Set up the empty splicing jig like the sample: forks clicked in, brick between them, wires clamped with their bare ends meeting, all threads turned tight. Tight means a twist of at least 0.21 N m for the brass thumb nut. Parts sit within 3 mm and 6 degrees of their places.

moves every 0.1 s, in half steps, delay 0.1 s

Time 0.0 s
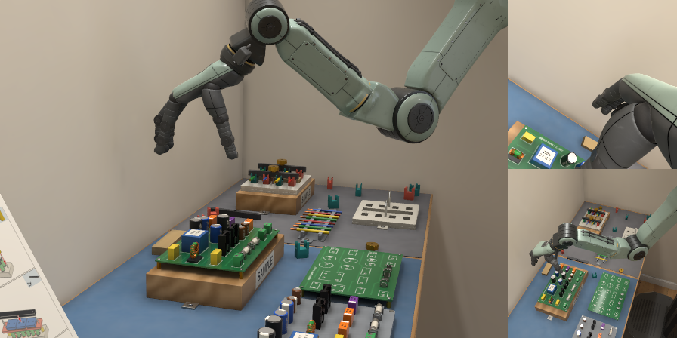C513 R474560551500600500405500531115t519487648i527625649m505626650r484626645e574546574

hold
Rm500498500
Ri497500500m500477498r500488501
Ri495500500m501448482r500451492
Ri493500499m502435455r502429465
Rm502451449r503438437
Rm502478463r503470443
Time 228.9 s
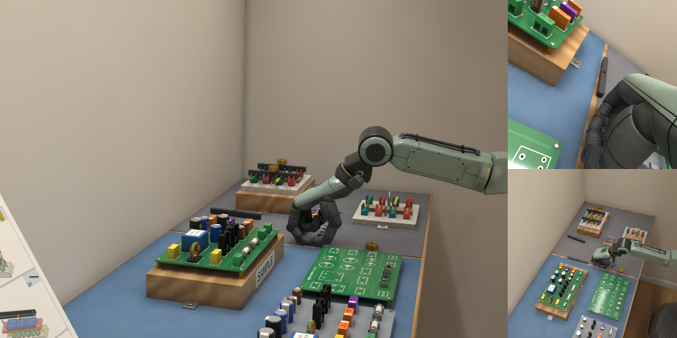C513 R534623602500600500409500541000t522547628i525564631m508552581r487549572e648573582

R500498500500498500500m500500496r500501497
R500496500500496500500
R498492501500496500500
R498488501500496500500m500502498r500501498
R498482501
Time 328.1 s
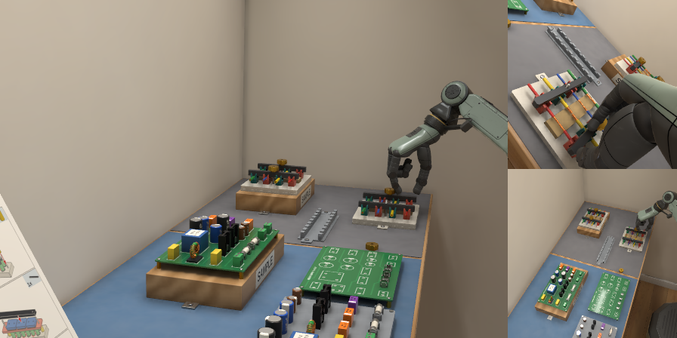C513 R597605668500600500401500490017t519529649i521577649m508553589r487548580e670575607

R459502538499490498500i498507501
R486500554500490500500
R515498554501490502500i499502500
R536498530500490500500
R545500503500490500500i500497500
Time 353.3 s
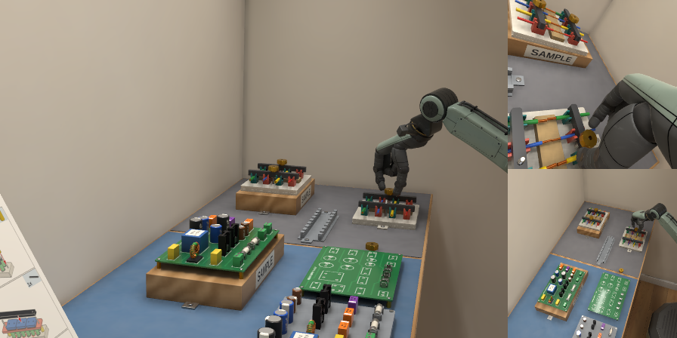C513 R589605672498600504450496587020t519529648i520583650m508552589r487548579e670578593

R500478500
R500480500
R500482497
R495480486500498500500
R490478474
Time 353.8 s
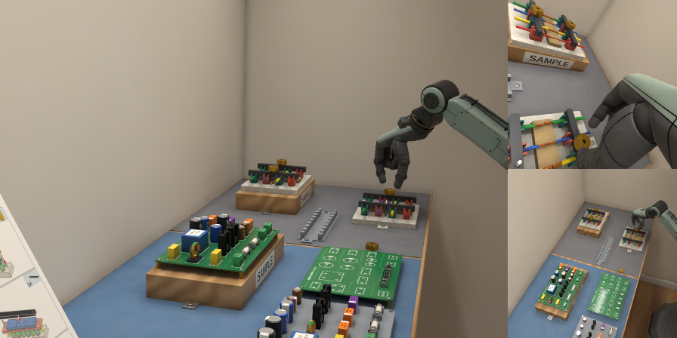C513 R589600671498600504450496587020t519529648i520583650m508552589r487549580e669578594

R488486465500496500500
R487494458499496498500
R482500436499494498500
R472502413497492500500
R469500400497492500500
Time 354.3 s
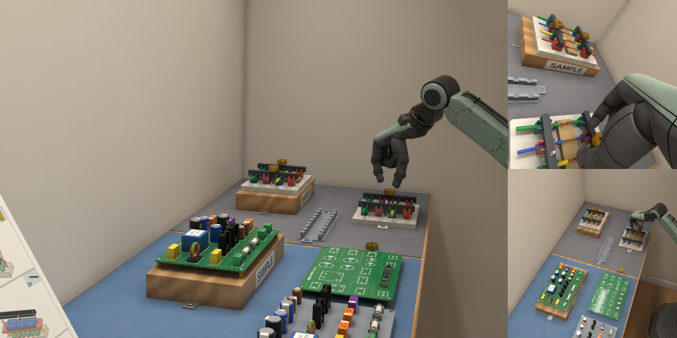C513 R584597655498600503446497584020t519529648i520583650m508552589r487549580e670579589

R469500397499492498500
R469502397499492498500
R467500399497492500500
R467500399497490500500
R467502399497490500500
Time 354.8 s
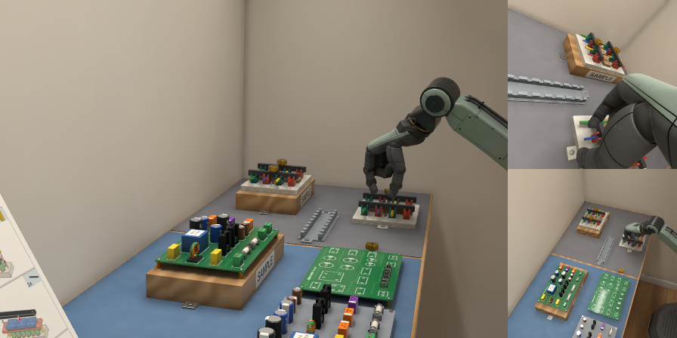C513 R575597626499600503439497580020t519529648i520583650m508552589r487549580e671580582

R471502406497492500500
R474500419497494500500
R480500438497494500500
R485504452499494498500
R482512449499494498500
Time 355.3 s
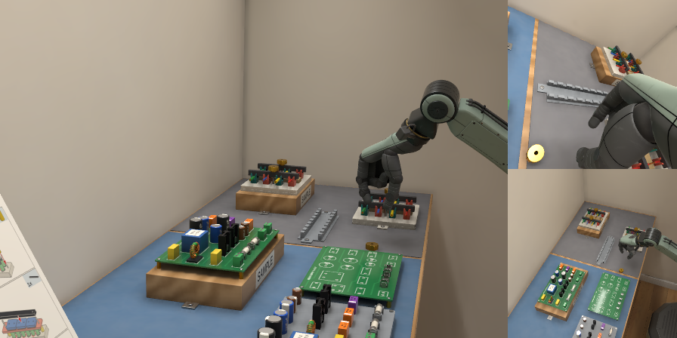C513 R569598607499600502435498576020t519529648i520583650m508552589r487549580e669579579

R481524442497494500500
R484542451497494500500
R490554467
R497548484498496501500
R500534497
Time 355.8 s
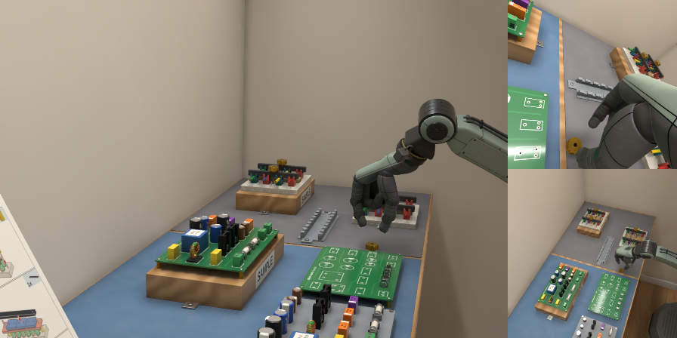C513 R565609594500600501431499573020t519529648i520583650m508552589r487549580e671580576

R501518502
R500504500
hold
hold
R500512500
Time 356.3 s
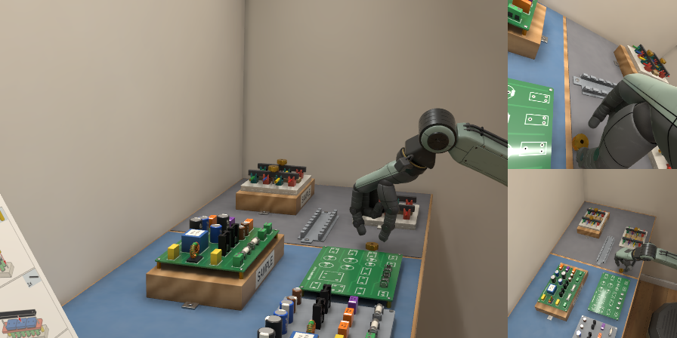C513 R565611594500600500431499572020t519529648i520583650m508552589r487549580e672580576

R501526502499500498500
R501530502
R500526500
R500516500
R500506500
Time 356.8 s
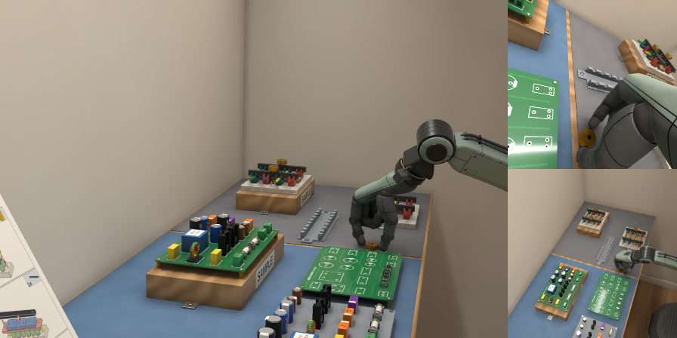C513 R565617594500600500431500572020t519529648i520583650m508552589r487549580e673580576

hold
Ri499500500
Ri500498500
Rt500504500i500495500
hold
Ri500495500
Rt500503501i500495500
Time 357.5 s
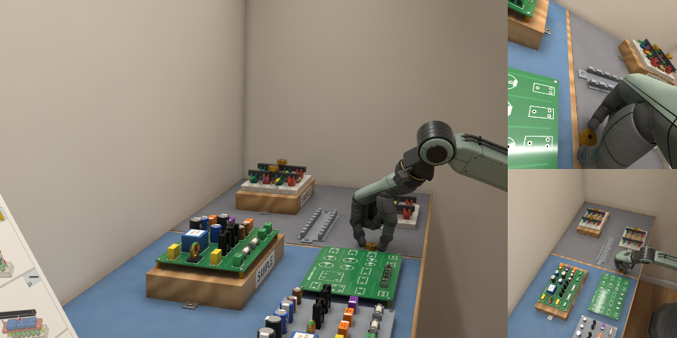C513 R565617595500600500431500572014t519533648i520579650m508552589r487549580e673580576

Rt500503501i500494500
Rt501503500i501494500
Rt500502500
Rt501506498i501493498m500500499r500500499
Rt501512497i502488496m500500496r500500496
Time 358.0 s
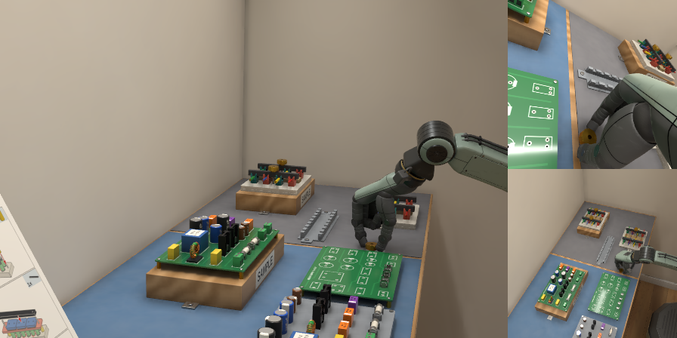C513 R565617595500600500431500572011t519534649i521576651m508552589r487549580e673580576

R500500500t501517495i502484494
R500486500500496500500i502485495m500500496r500500496
R500466503500492500500t502516496m500500496r500500497
R505444514500488500500m500500496r500500497
R508428527500482500500m500500496r500500497
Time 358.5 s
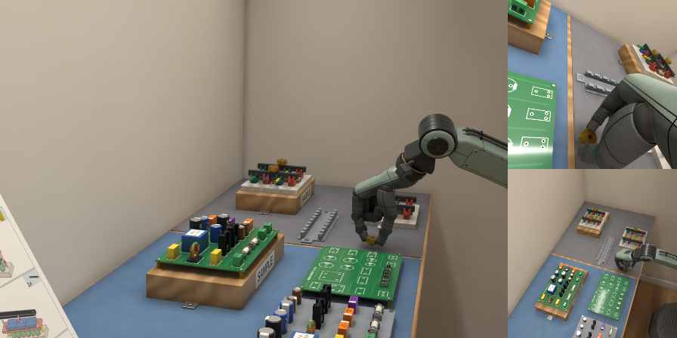C513 R565613595500600500428500569009t519535649i521575650m508553584r487549574e673580577

R515430548500478500500m500500496r500501497
R521446567500476500500
R524466577500476500500m500500497r500501497
R523482575500480500500m500500497r500501497
R520492560500484500500
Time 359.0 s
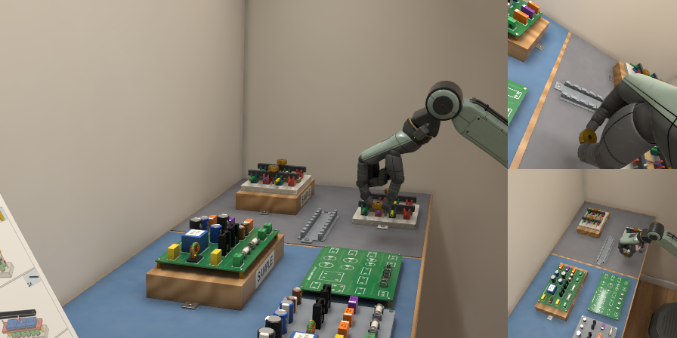C513 R571598611500600500415500552010t519535649i521575650m508553579r487550570e673580580

R516498549500486500500m500501498r500501498
R521500564502484499500
R527500585502480499500
R532500597500476500500
R532500597500474500500
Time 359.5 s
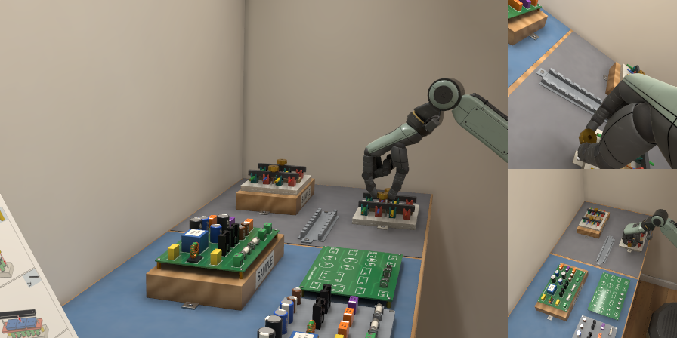C513 R578598634500600500406500534010t519535649i521575650m508554576r487551568e673579587

R524500577500480500500
R516500555502486499500
R513506539502490499500
R511512531502492499500
R506516519500492500500
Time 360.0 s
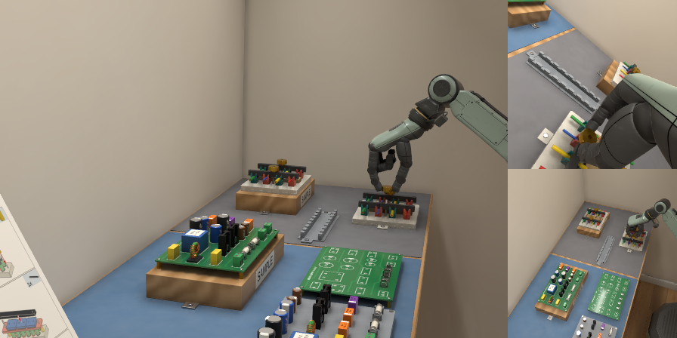C513 R583599649501600500402501520010t519535649i521575650m508554576r487551568e670578595

R502518509
R501514502
hold
hold
R500500500500498500500
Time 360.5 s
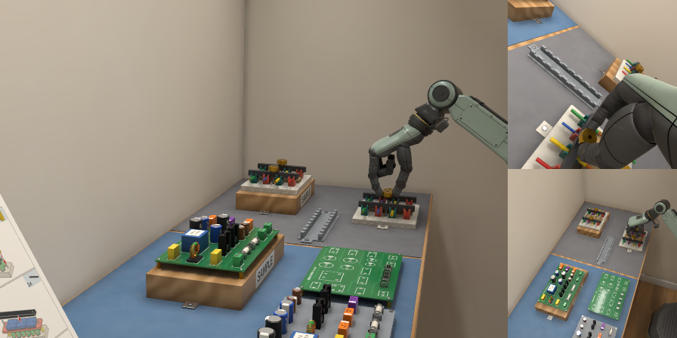C513 R583602650500600500402500518010t519535649i521575650m508554576r487551568e671578595

hold
hold
hold
R499502498
R497504500502500499500
R498506501
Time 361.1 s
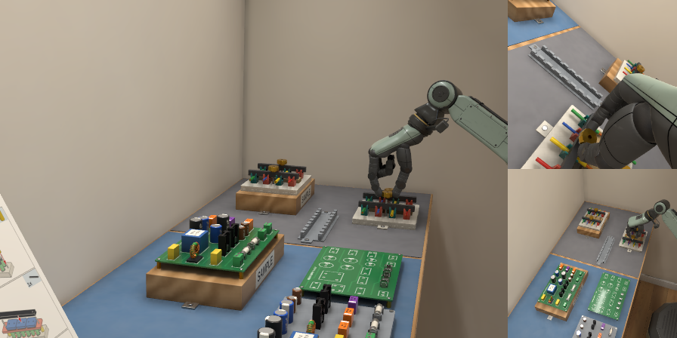C513 R583603650501600500402501518010t519535649i521575650m508554576r487551568e670578595

R500508500
R500508500
R500508500
R500508500
R500506500
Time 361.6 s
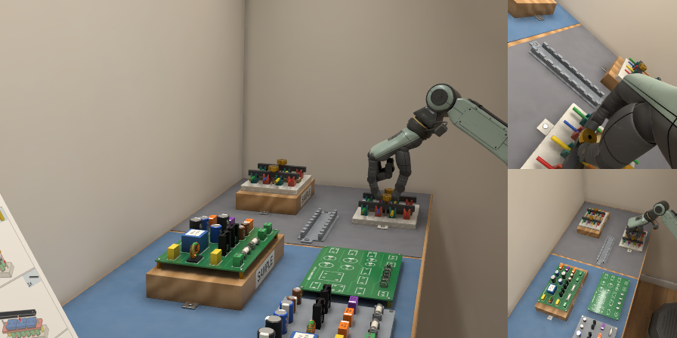C513 R583605650501600500402501518010t519535649i521575650m508554576r487551568e671578594

R500502500
hold
hold
R500502500500528500500
R501502502500558500500
R500502500500568500500
